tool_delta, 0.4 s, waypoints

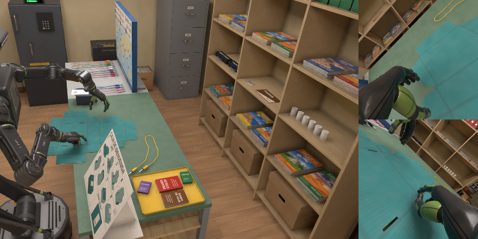R -501 1042 1340, 20 97 15, 77 -25 58, 0, tips 33 78 95, 29 110 121, 5 40 64, -10 37 59, -22 37 54. L -448 968 1651, -19 98 -4, -96 -19 -21, 74, tips 15 -3 125, 21 -90 126, 4 -95 126, -12 -94 122, -27 -94 107. Base. Camera 1899, 4 52 85, 100 -7 0

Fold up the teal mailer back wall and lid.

R555498518484503494500t501501500i500500501m500500500r500500500l500500500 L518418458500499505493t500497500i500501500m500504500r500504500l500503501 B500500500
